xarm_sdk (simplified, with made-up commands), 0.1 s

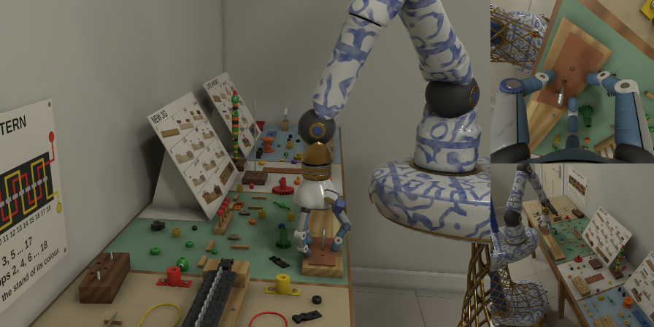R 346 215 35, -2 1 -100, 100 1 -2, 53, tips 0 -38 146, 27 18 145, -27 17 145. Base. Camera 324 1245 503, 16 -95 -27, -99 -16 -1
arm.set_servo_cartesian([346.1, 215.5, 35.0, -178.6, -0.5, 90.3])
arm.set_gripper_position(314)
arm.move_thumb(0.0, -38.3, 146.0)
arm.move_index(27.3, 17.7, 145.1)
arm.move_middle(-26.8, 17.4, 144.9)
base.move(0.0, 0.0, 0.0)

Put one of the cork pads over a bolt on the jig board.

arm.set_servo_cartesian([345.9, 215.3, 33.5, -178.8, -0.4, 90.3])
arm.set_gripper_position(394)
arm.move_thumb(0.0, -42.2, 146.5)
arm.move_index(36.3, 21.2, 146.6)
arm.move_middle(-36.4, 21.0, 146.5)
base.move(0.0, -0.1, 0.0)
